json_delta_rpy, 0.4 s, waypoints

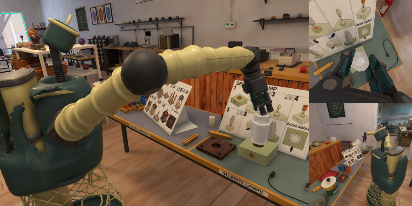R 882 -402 237, 36 -9 -93, -22 -97 0, 39. Base. Camera 253 -1075 593, 22 91 -35, 96 -26 -7

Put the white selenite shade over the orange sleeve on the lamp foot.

{"arm": {"position": {"x": -1.1, "y": 0.5, "z": -3.8}, "rotation": {"roll": 0.0, "pitch": -0.1, "yaw": 0.0}, "grip": 0.00}}
